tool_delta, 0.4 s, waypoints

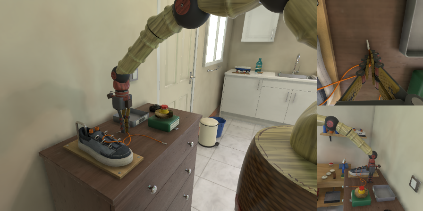R -169 408 783, 0 100 0, 48 0 88, 3. Base. Camera 440, 0 33 94, 100 -1 0

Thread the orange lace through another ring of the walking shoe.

R447469446504521480497 B500500500
